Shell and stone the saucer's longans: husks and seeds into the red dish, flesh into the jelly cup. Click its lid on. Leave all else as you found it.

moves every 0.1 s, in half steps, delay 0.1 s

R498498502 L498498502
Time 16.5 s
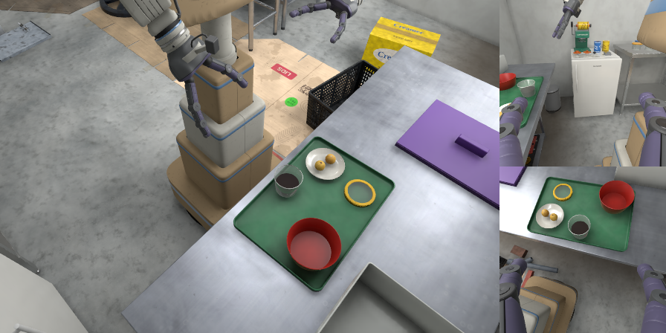C555 R485620374553582477452507413126t500426646i500574647e401535379 L542630461426515434433496574126t500575646i500426647e575616560

B500497500
B501489501
B501478503
B502467504
B503457505
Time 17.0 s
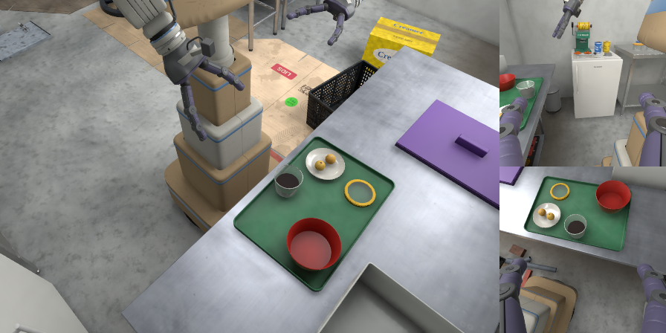C555 R483620370553582478453507412126t500426646i500574647e399536375 L539630457427514434433496574126t500575646i500426647e572616556

B503448505
B503442506
B504436507
B505432508
B505431508
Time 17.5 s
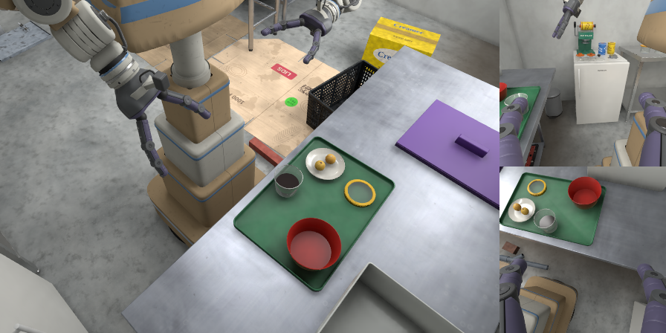C555 R466620348554582479454507411126t500426646i500574647e383536353 L520630436428515432431496572126t500575646i500426647e553616538

B504431507
B504434507
B504438507
B503446506
B503453505
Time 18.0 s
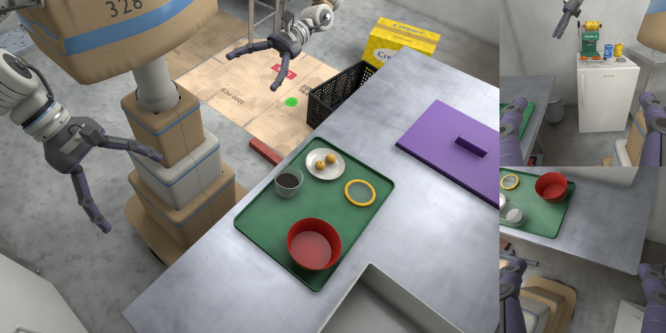C555 R446621322554582481457507410126t500426646i500574647e364536325 L499630411430515430429496570126t500575646i500426647e529616514

B502464504
B502474503
B501486501
hold
hold
